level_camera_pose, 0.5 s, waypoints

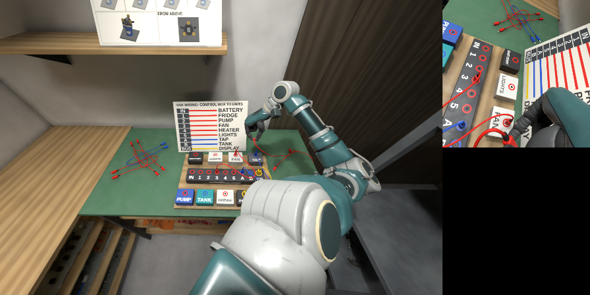R 144 465 457, 16 98 -15, -92 20 33, 0, tips 16 35 124, 17 56 125, 7 45 62, -10 43 56, -22 42 51. Base. Head -54 49. Camera 1521, 0 76 65, 100 0 0
R536616364516598485408520533000t500500500i500500500m500500500r500500500l500500500 B500500500 E500500

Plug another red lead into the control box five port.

R517643357508583445401513504000t504526489i505475487m500500501l501499501
